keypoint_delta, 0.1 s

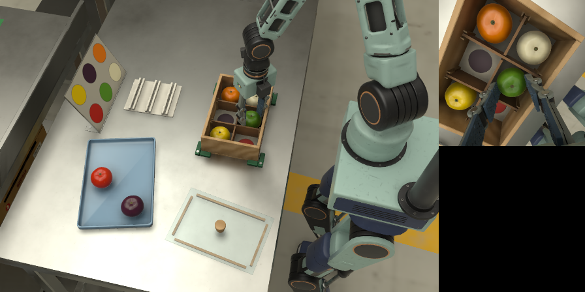R 90 1115 842, 0 100 0, 85 0 53, 50. Base. Camera 1174, 0 84 55, 100 0 0

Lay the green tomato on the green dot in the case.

R500497500496500498504500502 B500500500
